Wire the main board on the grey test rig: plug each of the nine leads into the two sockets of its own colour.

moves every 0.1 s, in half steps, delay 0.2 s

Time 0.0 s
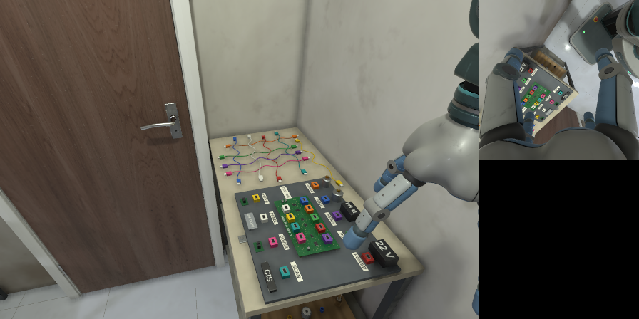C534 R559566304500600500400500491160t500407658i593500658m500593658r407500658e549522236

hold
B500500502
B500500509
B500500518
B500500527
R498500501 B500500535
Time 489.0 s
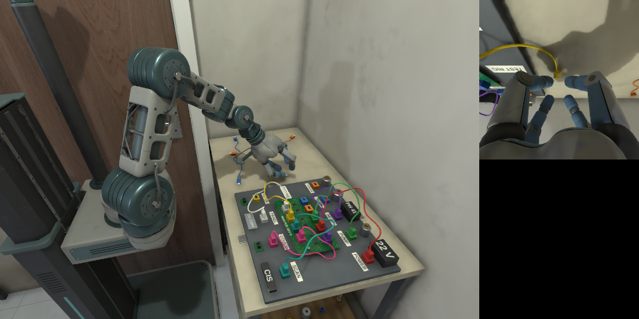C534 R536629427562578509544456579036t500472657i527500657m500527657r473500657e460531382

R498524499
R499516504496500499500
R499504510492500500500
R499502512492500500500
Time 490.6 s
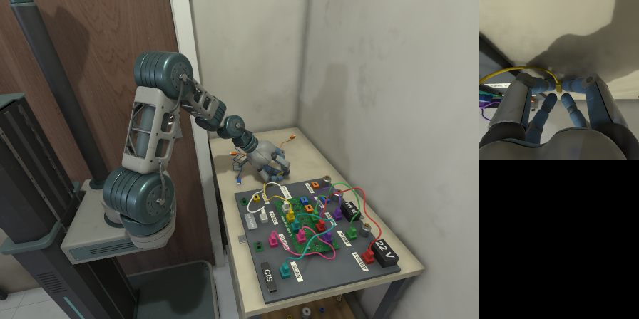C534 R535634428566575507545453576020t500480655i519500655m500519655r481500655e461534387

R506498502t500499500i495500498m500496498r503500498
R506496502t500500501m500496498r504500498
R502494501i498501499m500498499r502500499
R500490500t500500501i503501502m500503502r498500502
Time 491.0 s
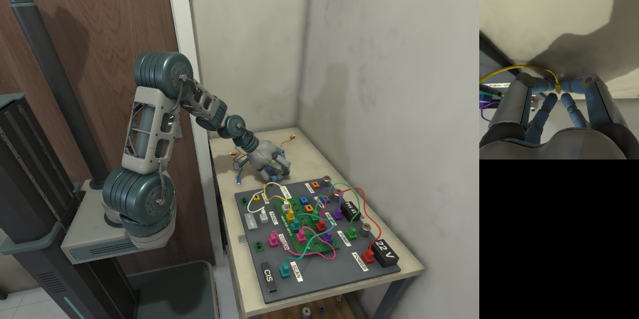C534 R536633428565575507545454576019t500479655i517500654m500517654r483500654e461534387

R500486500i502500501m500502501
R502482501t500501500m500502501r498500501
R500482500i499500500
hold
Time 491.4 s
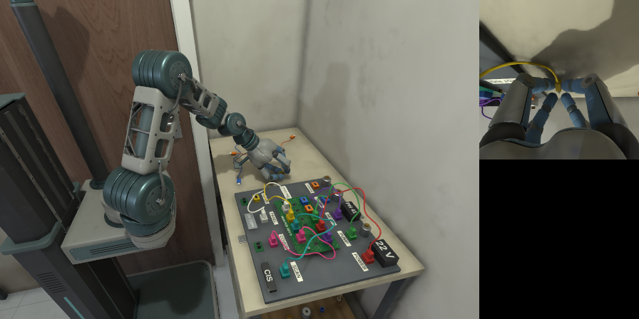C534 R536631428565575507545453576020t500479656i519500655m500518655r482500655e460533385

R500496500m500499500r501500500
hold
hold
Rt500501500
R500498500t500504498i494500498m500495498r505500498
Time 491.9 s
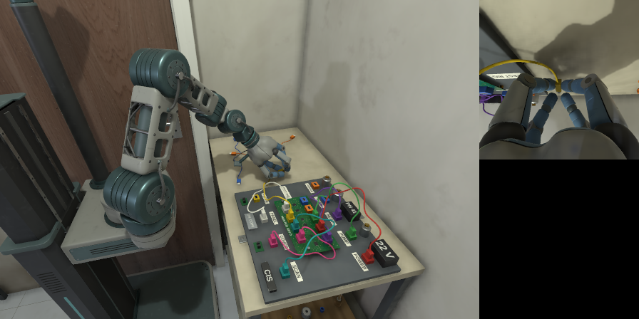C534 R536629428565575507545454576019t500479656i518500655m500517655r483500655e460532385

R500494500t500508496i488500494m500489495r511500494
R500490500t500509495i486500493m500487493r513500493
R500490500t500509496m500490495r510500495
R500494500t500511495i484500491m500490495r510500495
R500496500t500513494i480500488m500487493r513500493
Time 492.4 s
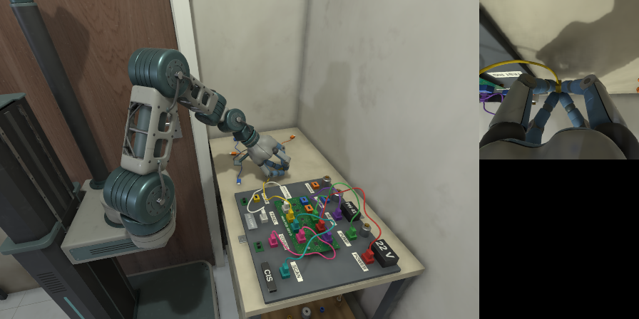C534 R536628428565575507545453576009t500482655i516500654m500510652r489500652e459531384

Rt500514493i478500487m500486491r514500492
hold
hold
Rm501486491
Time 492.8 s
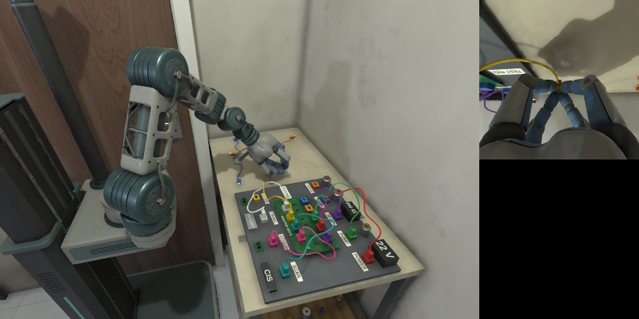C534 R536627428565575507545453576008t500482655i515500654m500509652r490500652e459531384

Ri479499487m501486491r516500490
hold
hold
R499482498490492514500
R493462494477482525500
